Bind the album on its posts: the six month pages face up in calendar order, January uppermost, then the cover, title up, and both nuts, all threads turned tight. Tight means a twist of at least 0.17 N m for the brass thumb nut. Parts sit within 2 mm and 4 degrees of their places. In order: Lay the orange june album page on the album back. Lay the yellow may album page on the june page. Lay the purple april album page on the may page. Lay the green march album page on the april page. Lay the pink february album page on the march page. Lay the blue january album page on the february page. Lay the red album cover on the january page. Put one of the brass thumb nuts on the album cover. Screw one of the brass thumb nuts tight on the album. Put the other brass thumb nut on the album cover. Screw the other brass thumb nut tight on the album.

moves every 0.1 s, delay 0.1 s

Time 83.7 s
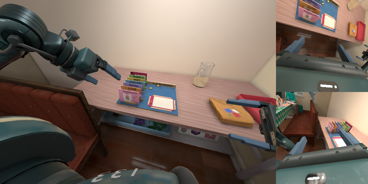C537 R576565300414518547538462584110e619589207 L472546330546577544588466468110e381537291 E523537

hold
R500497500 L500497500
R500491500e500491500 L500490500e500490500
R500484500e500483499 L500483500e500485501
R500482500e499480499 L500482500e500483501
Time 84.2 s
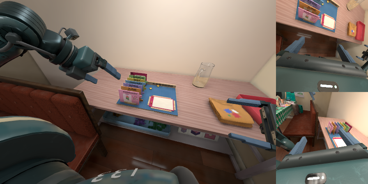C537 R576562300414518547538462584110e619586208 L472543330546577544588466468110e381534290 E523537

R500487500e499486499 L500488500e500487501
hold
hold
L500500500
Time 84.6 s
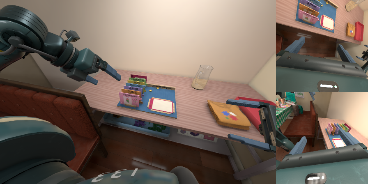C537 R575562297413518546537462585110e618586206 L470543327545577545589466469110e380534286 E523537

hold
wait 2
L501501501500501500500
L504505504501503499500
L508510507501505498500
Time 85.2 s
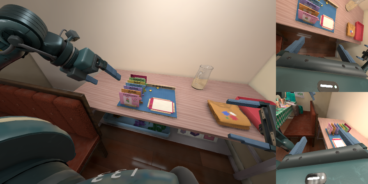C537 R575562297413518546537462585110e618586206 L471543327546577545588466468110e380535287 E523537

L512515509502507498500
L516520511503509498500
L520525511504511497500e503520508
L523529510505513496500e505529509
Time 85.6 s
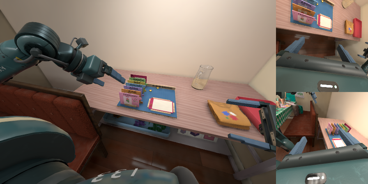C537 R575562297413518546537462585110e618586206 L476551331553574542583464458110e381540289 E523537

L528533507507516495500e508530509
L532537503508517495500e507529507
L536538497509519495500e510530509
L539538490511520494500e511533507
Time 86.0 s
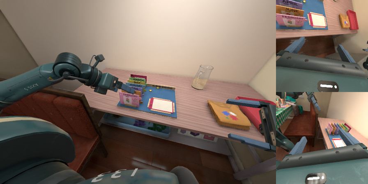C537 R575561297413518546537462585110e618585206 L488566334566566535568465436110e384553292 E523537

L540537483512520493500e512533505
L541535474512521491500e514532503
L542531466513521490500e514531502
L540526461514520490500e516529502
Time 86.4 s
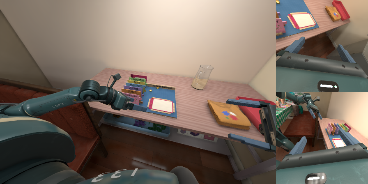C537 R575561297413518546537462585110e618586206 L503580327580555525546471416110e389564294 E523537

L537520456514519489500e515528500
L532515454512518489500e514525499
L528510453511516489500e513522498
L523505456510514489500e512519498
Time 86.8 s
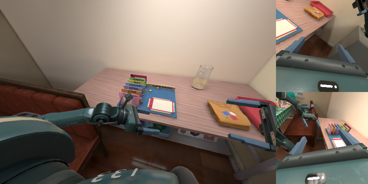C537 R575561297413518546537462585110e618586206 L519589310592539510517485403110e395576294 E523537

L518502461509512490500e510516498
L513500469507509492500e508512499
L509499476505507493500e507508499
L505499485502504496500e504504500
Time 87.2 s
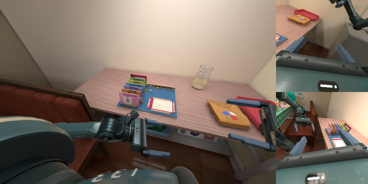C537 R575561297413518546537462585110e618586206 L528591292597524497497498400110e400584293 E523537

L502500493501502498500
hold
hold
R502502497499501500500
